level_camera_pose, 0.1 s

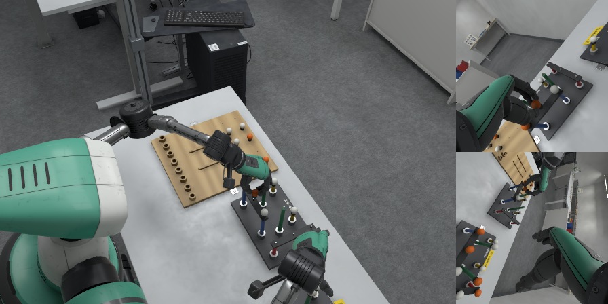R 204 883 396, 54 84 -4, -15 13 98, 96, tips 15 -12 123, 21 106 124, 4 106 125, -13 107 122, -28 104 102. L 83 1033 694, 0 100 0, -99 0 -11, 12, tips 14 -32 125, 25 -60 126, 7 -59 124, -10 -43 56, -22 -41 51. Base. Camera 1211, 0 78 63, 100 -1 0
R551721349554584496485513598096t500500500i500500500m500500500r500500500l500500500 L521758424500600500401500489012t500500500i500500500m500500500r500500500l500500500 B500500500

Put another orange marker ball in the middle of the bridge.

L521760424500600500401500489001t503488497i498509497m500502499r500501500
